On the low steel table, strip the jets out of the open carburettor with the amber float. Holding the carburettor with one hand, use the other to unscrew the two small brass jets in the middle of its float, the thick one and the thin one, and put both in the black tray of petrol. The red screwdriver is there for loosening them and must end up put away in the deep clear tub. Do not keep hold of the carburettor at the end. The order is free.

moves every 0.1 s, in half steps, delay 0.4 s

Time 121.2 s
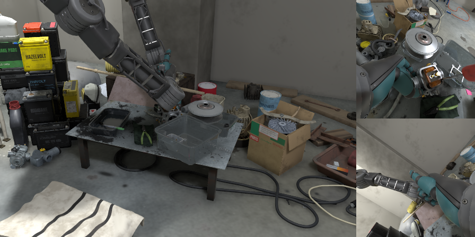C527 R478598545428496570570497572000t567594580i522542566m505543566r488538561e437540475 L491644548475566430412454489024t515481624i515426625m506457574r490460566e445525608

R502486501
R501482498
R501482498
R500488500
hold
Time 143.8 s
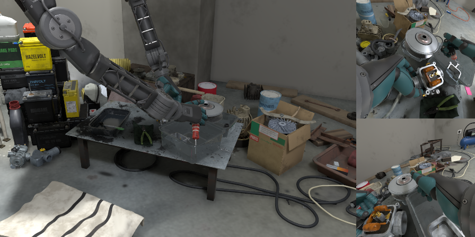C527 R511640524498572570600499505000t563596580i522563591m505564595r488555588e424549465 L491644548475566429412454489025t515481625i515426625m506457574r490460566e445525607

R498482517
R501478516t499500500
R502476514t502499500
R501472512t503499501
R501468507t504499501
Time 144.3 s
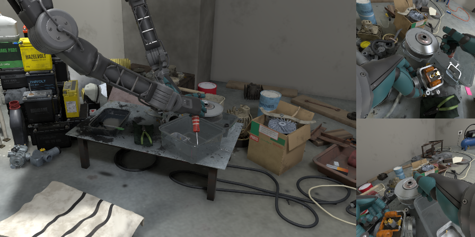C527 R511635529498571570600498505000t556600578i522560588m505561592r488554586e423550461 L492644548475566429412454489025t515481625i515426625m507457574r490460566e445525607

R497466505t503499501
R496466503t503499500e506488465
R497466501502500501500t502499500e478510482
R497468501t502499500e467518490
R498470499e472514493
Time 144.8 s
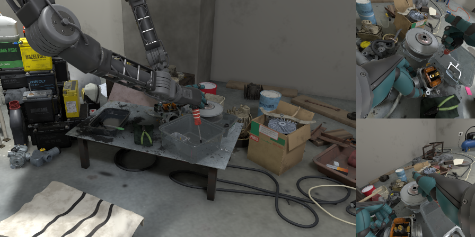C527 R511627532498572570600498505000t560598579i522560588m505561592r488554586e428545451 L492644548475566429412454489025t515481625i515426625m507457574r490460566e445525607

R501464498t502499500e475512492
R503458499e476510490
R503468499t502499501i500499501m500499501r500502502e485506495
Re495500497
Rm500499500
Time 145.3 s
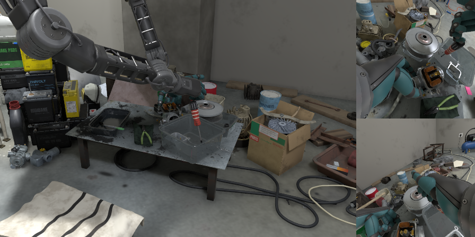C527 R511619532498571570600498505000t562597579i522560588m505561592r488554586e422548448 L491644548475566429412454489025t515481625i515426625m507457574r490460566e445525608

hold
hold
Rt505494503i500500507m500499500
Rt512469520i498508525m500495496r500497498
Rt501437537i496528535m500490491r500493493
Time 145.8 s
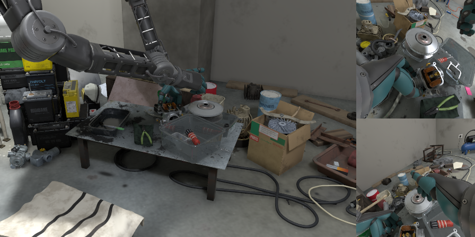C527 R511615532498571570600498505000t564596580i522559589m505560593r488556588e420549447 L492644548475566429412454489025t515481625i515426625m507457574r490460566e445525607

Rt466414540i495542526m501485486r501489487
Rt446421525i495537509m501490488r502486484
Rt454451508m501495492r502491486
Rt476475497m501498495r501496491
Rt489490497
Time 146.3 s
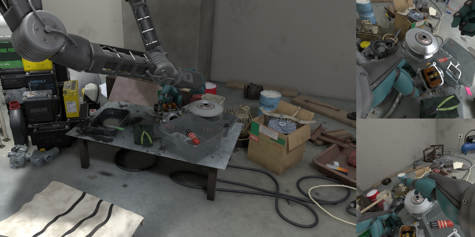C527 R511615532498571570600498505014t567539616i519586625m505550584r488549581e420549447 L492644548475566429412454489025t515481625i515426625m507457574r490460566e445525607

Rt493502500i500497501m500499498
R496498503496500500500t495517501i499489502
R492496503489498499500i499489501
R488492505484496496500t499512500i499487500
R485490504479494497500t500511500i500490500
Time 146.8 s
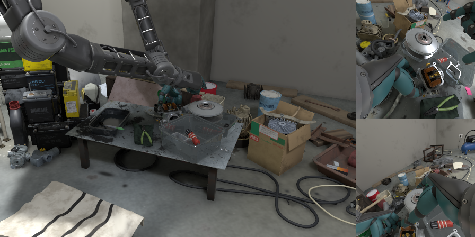C527 R511615532498571570600498505071t518489623i516605624m506544575r490540567e420549447 L492644548475566429412454489025t515481625i515426625m507457574r490460566e445525607

R484490505478494496500t500513500i500488500
R484490505477494497500t500513500i500488500
R483490507475494497500t500511500i500489500
R481492506475494497500t500509500i500488500
R481496506475492497500t500508500i500488500
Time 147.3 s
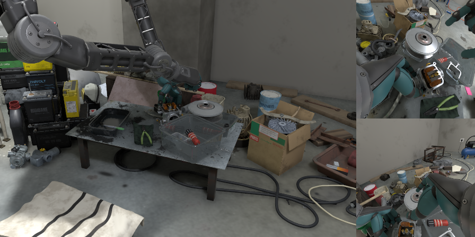C527 R508613532497581559600497509038t515512625i515586626m506544574r490540567e415552449 L492644548475566429412454489025t515481625i515426625m507457574r490460566e445525607

R481498506475492497500t500509500i500488500
R483502507476492495500t500507498i501492498m500500499r500500499
R483508507476494495500t500501500i500497500m500499500
R480512508475494497500t500506498i501492498m500500499e504500511
R480514508475492497500t502518494i503481494m500500497r500500497
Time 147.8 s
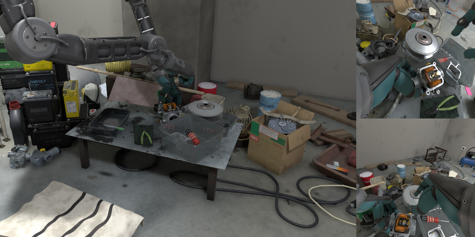C527 R503612533496592538599497516014t515527625i515567626m506544574r490540567e412553452 L492644548475566429412454489025t515481625i515426625m506457574r490460566e445525607

R483514507475492497500t500502500i500498500m500501500r501500500
R483516507475494497500t501510497i501492497m500500499r500500499
R486518506478494496500t499491503i498510503m500500502r500500502
R488518505481494497500
R492514503485496499500
